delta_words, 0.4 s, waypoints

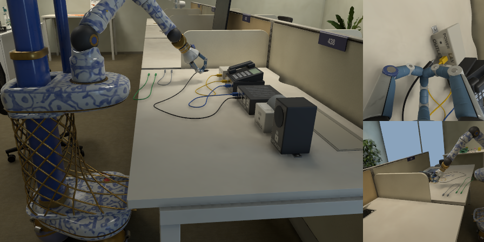R 118 392 1702, 62 77 14, 57 -31 -76, 1, tips 0 -9 133, 5 3 130, -8 6 134. Base. Camera 1195, 0 37 93, 100 0 0

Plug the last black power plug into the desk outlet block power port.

R right 33 down 16 away 30 cw 7 close 1t500511492i491494493m514490488
